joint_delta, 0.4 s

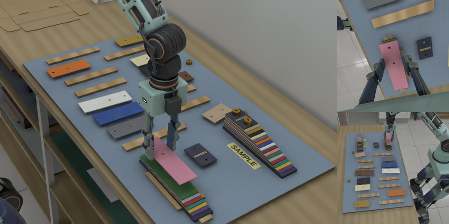R joints 16 44 -37 102 35 46 19, 395 -348 92, 1 -1 -100, 100 1 1, 49. Torso joints 396. Base. Camera -142 -1113 894, 47 65 -60, 83 -55 5

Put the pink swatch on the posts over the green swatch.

R503503504500503497497496 B500500500
